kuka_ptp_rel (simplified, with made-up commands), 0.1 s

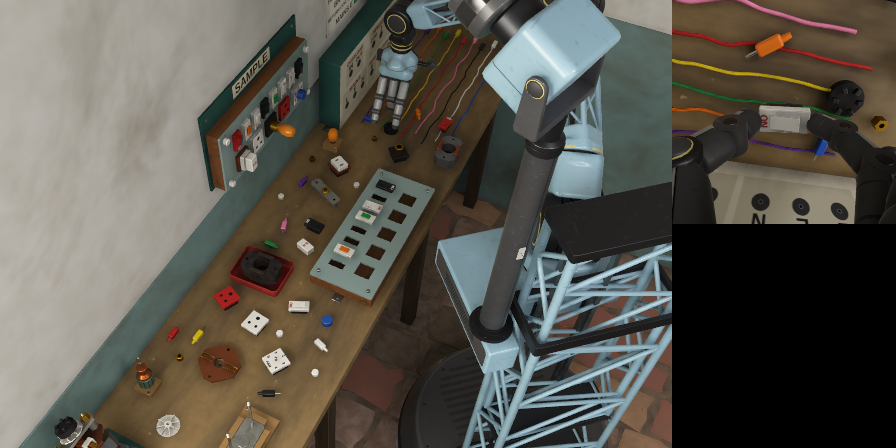R joints 23 57 52 90 -51 59 -101, 794 120 863, 1 0 -100, -82 57 0, 41, tips 0 -33 175, 30 108 169, 0 31 177, -30 109 170. Torso joints 463. Camera -799 734 2347, 61 -17 -77, -26 -97 1

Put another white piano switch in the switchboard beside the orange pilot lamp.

PTP_REL {A1 -0.29, A2 -2.42, A3 -0.24, A4 3.40, A5 0.79, A6 -1.75, A7 6.61}
GRIP(26.5)
SET_index({index_x 0.0, index_y -2.8, index_z 1.5})
